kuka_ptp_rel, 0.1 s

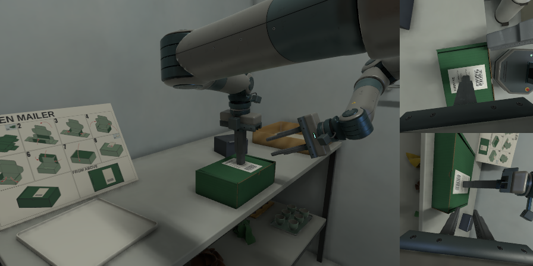R joints 77 40 -124 134 -14 -85 21, 586 -148 900, 89 17 -42, 42 7 91, 40. L joints 80 10 -96 79 83 -74 -9, 642 -51 853, 2 -11 -99, -98 -18 0, 0. Torso joints 732. Base. Camera 55 605 1161, 75 -61 -24, -63 -78 1

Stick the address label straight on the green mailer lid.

R: PTP_REL {A1 1.30, A2 2.67, A3 0.21, A4 -0.47, A5 0.39, A6 3.43, A7 -0.61}
L: PTP_REL {A1 -0.01, A2 0.00, A3 0.03, A4 -0.06, A5 0.03, A6 -0.03, A7 -0.07}
